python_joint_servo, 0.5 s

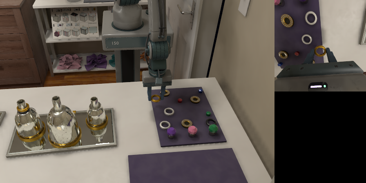R joints -15 43 -4 117 8 21 4, 495 93 69, 0 1 -100, 2 -100 -1, 41. Torso joints 601. Base. Camera 1304 -46 769, -77 6 -63, 7 100 0
arm.servo_j([-0.258, 0.743, -0.061, 2.035, 0.137, 0.367, 0.069])
arm.gripper.move(0.041)
torso.move(0.601)
base.move(0.000, 0.000, 0.000)

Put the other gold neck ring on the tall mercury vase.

arm.servo_j([-0.030, 0.662, -0.065, 1.908, 0.074, 0.575, -0.125])
arm.gripper.move(0.031)
